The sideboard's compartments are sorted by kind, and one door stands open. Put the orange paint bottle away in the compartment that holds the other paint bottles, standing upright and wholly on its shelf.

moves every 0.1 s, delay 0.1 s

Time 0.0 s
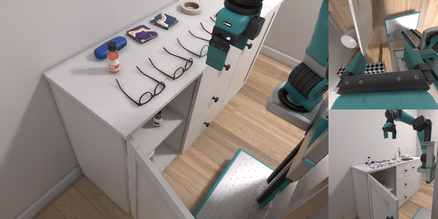C548 R543585365500600500563500577094e612553397

hold
R499502501500500501500
R497506503499500503496
R494511507497499506500
R491516510497498508496
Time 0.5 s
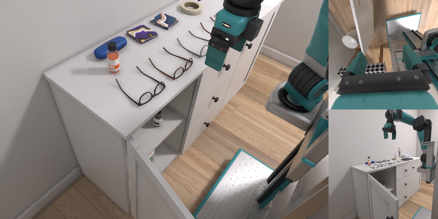C548 R542587366496600498563504577090e614552398

R486523517498497510500
R481530525500496511495
R478533532503495510500
R476533536505495507496
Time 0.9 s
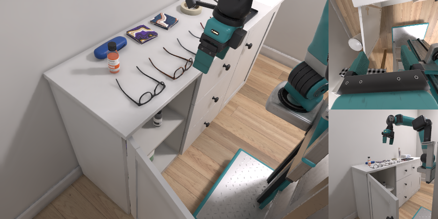C548 R535597374484599496558513580081e617551401

R474532539507495505500
R473530541508495504500
R473529541508495504500
R472528541508495505500
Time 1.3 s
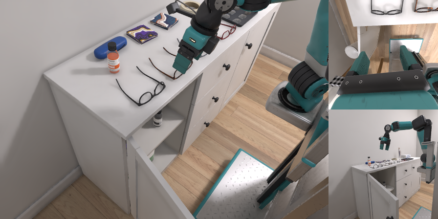C548 R523611391476597504550509586077e611553403

R472528542508495505500
R472526541508495505500
R471526541507495506500
R470526540507495507500
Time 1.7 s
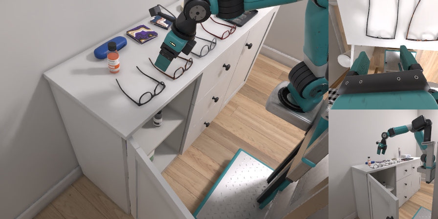C548 R512621406469594511544504590077e604556404

R471525538507495508500
R472522533506496508500
R475518526505496507500
R477515519504496506500
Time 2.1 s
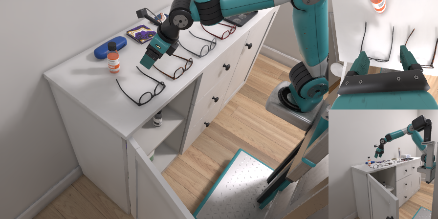C548 R498632421457589517538501593077e593561409

R481511513503497505500
R486507508502498504500
R492503504
R496502501
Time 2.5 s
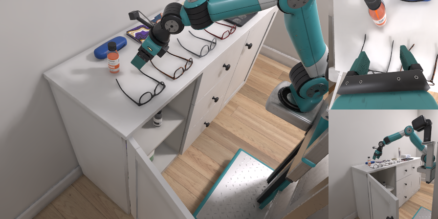C548 R492635425452586518534500594077e589564410

hold
R500500500
hold
hold
